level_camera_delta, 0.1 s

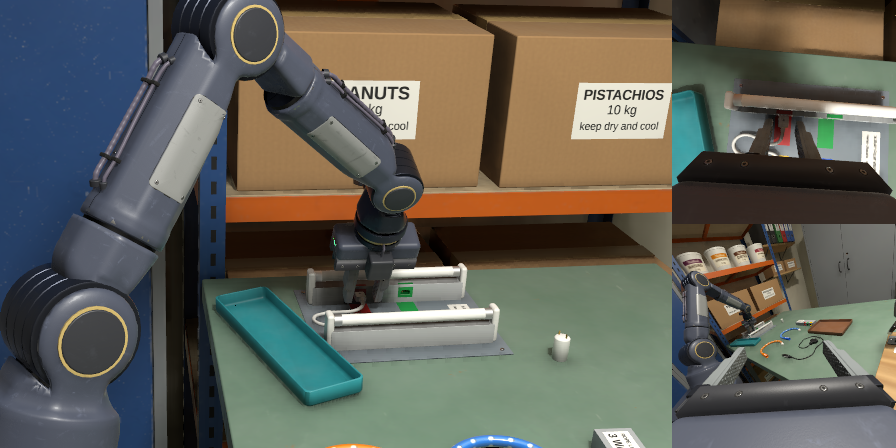R -52 402 397, 53 7 85, 81 25 -53, 110. L 70 584 1240, -9 91 41, 98 1 20, 32. Camera 614, 2 36 93, 100 -5 0

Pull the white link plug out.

R500500500500500500500 L499508503500500500500
